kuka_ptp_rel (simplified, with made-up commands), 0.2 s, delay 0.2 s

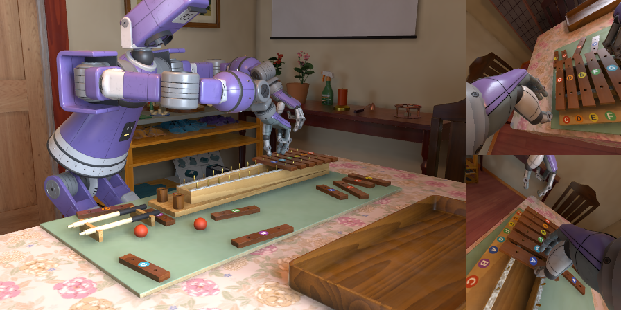R joints 122 11 -95 90 79 -49 17, 501 157 116, 0 0 -100, 40 92 0, 36, tips 15 22 124, 24 72 125, 6 73 126, -10 40 62. L joints 129 94 -95 123 67 -62 41, 460 390 153, 0 0 -100, -99 -11 0, 36, tips 15 -22 124, 24 -73 125, 7 -72 125, -10 -40 66. Torso joints 331. Base. Camera 1045 -1215 448, -44 87 -23, 89 45 0

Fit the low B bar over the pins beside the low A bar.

R: PTP_REL {A1 0.22, A2 5.60, A3 -1.32, A4 4.60, A5 -5.72, A6 -1.11, A7 9.39}
R: GRIP(36.8)
L: PTP_REL {A1 -0.02, A2 0.08, A3 -0.03, A4 0.02, A5 0.00, A6 0.07, A7 -0.04}
